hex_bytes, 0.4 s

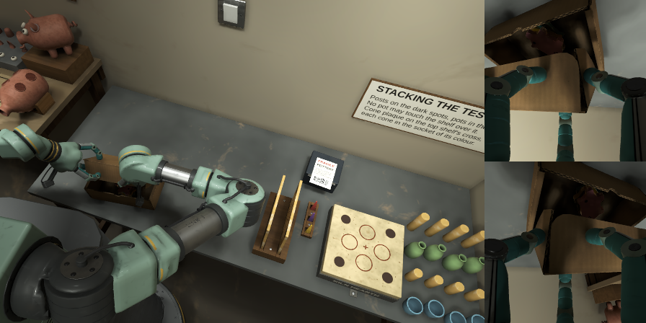R -275 880 512, -22 89 39, -90 -35 28, 55, tips 0 -35 147, 31 18 147, -30 17 147. L -425 880 539, 35 89 29, -93 35 7, 50, tips 0 33 147, 30 -16 146, -27 -15 147. Base. Camera 1034, 5 84 55, 100 -6 0

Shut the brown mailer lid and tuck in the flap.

90E77A9087D05EF708A1180080080080080080080080080090888591A83A5E48FDAB0800800800800800800800800800800800800
